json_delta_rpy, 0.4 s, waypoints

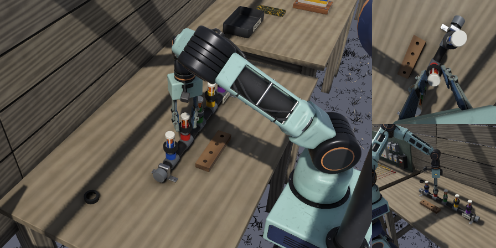R 496 -104 114, 1 0 -100, 66 75 0, 44. Base. Camera -74 765 1004, 41 -63 -65, -84 -54 -1

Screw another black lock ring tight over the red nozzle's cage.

{"arm": {"position": {"x": -0.1, "y": -0.1, "z": 0.0}, "grip": 0.43}, "base": {"forward": 0.0, "left": 0.5, "turn_left": 0.0}}
